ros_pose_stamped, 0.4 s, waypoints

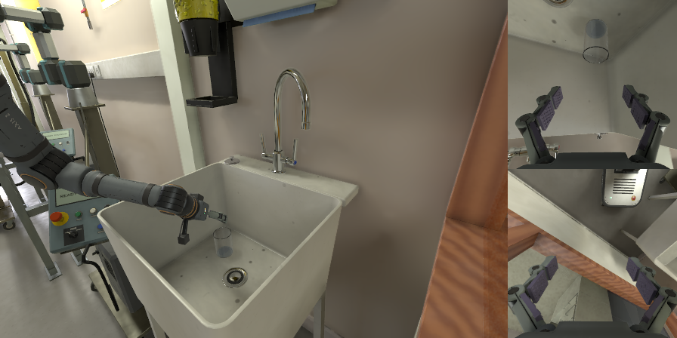R 307 -303 1218, 0 0 -100, 0 100 0, 106. L 379 502 765, 15 68 -72, -98 19 -3, 95. Camera 631 -144 1227, -13 91 -40, 99 12 -6
right_pose: {position: {x: 0.3074, y: -0.3032, z: 1.2183}, orientation: {x: 0.000, y: -1.000, z: 0.000, w: 0.001}}
right_gripper: {position: 0.1059}
left_pose: {position: {x: 0.3787, y: 0.5017, z: 0.7652}, orientation: {x: -0.594, y: 0.712, z: 0.227, w: 0.297}}
left_gripper: {position: 0.0953}

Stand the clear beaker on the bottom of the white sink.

right_pose: {position: {x: 0.3074, y: -0.3030, z: 1.2184}, orientation: {x: 0.000, y: -1.000, z: 0.000, w: 0.001}}
left_pose: {position: {x: 0.3785, y: 0.4960, z: 0.7775}, orientation: {x: -0.599, y: 0.709, z: 0.228, w: 0.295}}
